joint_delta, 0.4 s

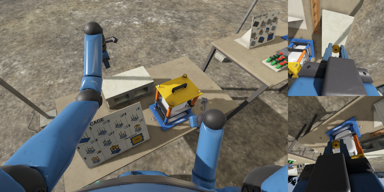R joints 8 -10 143 0 -112 168, 388 -259 277, 35 -6 -93, -4 100 -8, 26. L joints 1 53 68 0 -113 115, 718 230 382, 15 -1 -99, 89 44 13, 26. Torso joints 714. Base. Head 0 54. Camera 105 5 910, 58 0 -81, 0 -100 0

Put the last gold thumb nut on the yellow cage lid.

R502500500502500499474 L499500500499500500474 B479431500
